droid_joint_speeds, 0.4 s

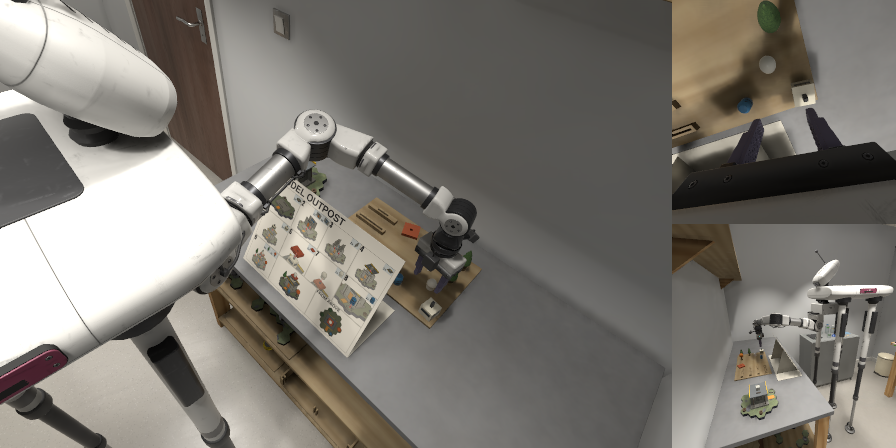R joints -19 104 103 96 74 77 -70, 703 -245 124, -6 0 -100, -6 -100 0, 60. Torso joints 684. Base. Camera 105 -461 931, 49 46 -74, 74 -67 7

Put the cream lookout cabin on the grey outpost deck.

[0.23, -0.14, 0.10, -0.19, 0.06, -0.06, -0.02, 0.46, 0.000, 0.000, 0.000, 0.000]
